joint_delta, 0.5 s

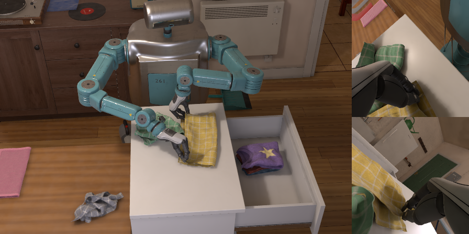R joints 98 24 -93 87 61 -24 23, 633 43 239, 35 31 -88, 48 75 46, 0, tips 13 40 125, 21 49 125, 4 49 126. L joints 103 24 -80 116 95 -92 11, 371 65 239, -7 50 -86, -12 86 50, 0, tips 15 -39 125, 21 -49 125, 4 -47 126. Torso joints 241. Base. Camera 1986 -29 1600, -76 2 -65, 5 100 -2

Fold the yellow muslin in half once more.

R500500500500500500500525t502487499i500519501m500517500 L500500500500500500500523t500513499i500485500m501481500
